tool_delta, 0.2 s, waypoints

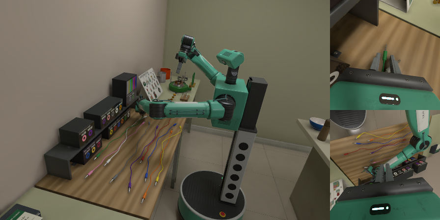R 114 332 1360, -23 93 -29, -24 -35 -91, 5. L -128 752 1552, -4 70 71, 100 0 5, 28. Base. Camera 785, 3 42 91, 100 -8 0

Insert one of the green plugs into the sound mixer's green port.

R500500500500500500502 L500500512499500501500 B500500500
